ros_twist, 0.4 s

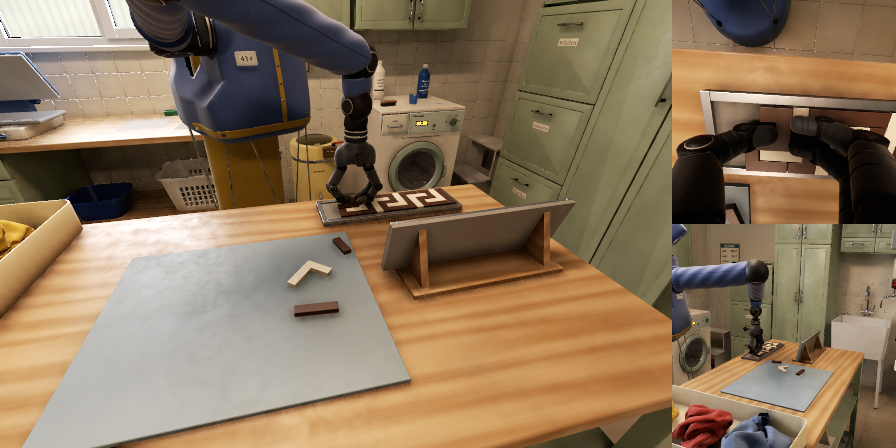R 595 29 28, 0 -1 -100, 42 91 -1, 12, tips 0 -18 159, 15 16 160, -15 16 161. Camera 1202 -486 430, -69 51 -52, 60 80 -1

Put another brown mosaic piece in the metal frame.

twist: {linear: {x: 0.000, y: 0.000, z: 0.000}, angular: {x: 0.00, y: 0.00, z: 0.00}}
gripper: {position: 0.014}
thumb: {thumb_x: 0.000, thumb_y: -0.015, thumb_z: 0.005}
index: {index_x: 0.000, index_y: 0.012, index_z: 0.005}
middle: {middle_x: 0.000, middle_y: 0.014, middle_z: 0.004}
